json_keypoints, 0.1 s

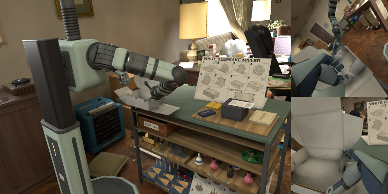R 478 -77 780, 8 79 -61, 99 -15 -6, 81, tips 13 -30 90, 24 109 91, 3 109 92, -11 109 89. L 473 178 845, -1 -23 -97, -2 97 -23, 19, tips 12 -23 105, 18 -55 105, 4 -55 105, -11 -55 102. Base. Camera -503 -949 1283, 68 65 -35, 66 -74 -9
{"right": {"points": [468.4, -170.9, 853.6, 428.4, -69.0, 783.3, 527.6, -84.1, 776.9], "thumb": [13.0, -30.2, 90.0], "index": [24.3, 108.7, 91.1], "middle": [3.4, 108.8, 92.5], "ring": [-10.8, 109.3, 88.9]}, "left": {"points": [474.1, 205.1, 962.1, 472.3, 197.0, 840.8, 473.3, 158.9, 849.7], "thumb": [12.5, -23.3, 104.6], "index": [18.0, -55.4, 105.5], "middle": [4.0, -54.7, 104.8], "ring": [-10.7, -55.4, 102.5]}, "base": [0.0, 0.0, 0.000]}

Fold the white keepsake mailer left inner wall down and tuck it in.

{"right": {"points": [467.9, -170.1, 839.5, 424.5, -68.6, 770.7, 523.7, -82.4, 761.3], "thumb": [5.1, -28.4, 90.0], "index": [-3.6, 107.8, 86.2], "middle": [12.4, 93.6, 99.2]}, "left": {"points": [479.6, 261.1, 967.3, 479.2, 237.4, 848.1, 480.4, 200.7, 861.8], "thumb": [12.4, -22.9, 104.6], "index": [18.2, -55.9, 104.9], "middle": [4.0, -54.7, 104.7]}, "base": [0.1, 0.0, 0.000]}
